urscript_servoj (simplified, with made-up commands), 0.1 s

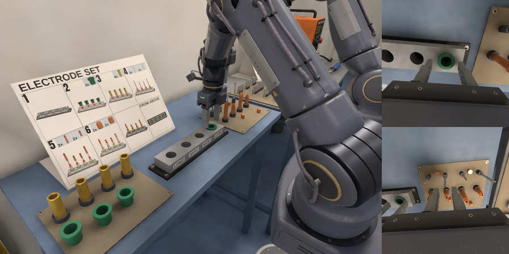R joints -10 38 -7 77 -17 67 11, 549 -207 141, 0 0 -100, 0 -100 0, 26. L joints -24 51 8 88 -29 56 49, 469 -21 61, 0 0 -100, 0 -100 0, 56. Torso joints 528. Base. Camera 73 574 448, 55 -67 -50, -77 -64 0
right: servoj([-0.1688, 0.6591, -0.1246, 1.3522, -0.2977, 1.1757, 0.1881])
right: rq_move(194)
left: servoj([-0.4262, 0.8835, 0.1340, 1.5371, -0.5017, 0.9704, 0.8595])
left: rq_move(126)
set_torso([0.528])
set_base([0.000, 0.000, 0.0000])

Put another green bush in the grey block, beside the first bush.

left: servoj([-0.4007, 0.7968, 0.1436, 1.5632, -0.4836, 1.0224, 0.8149])
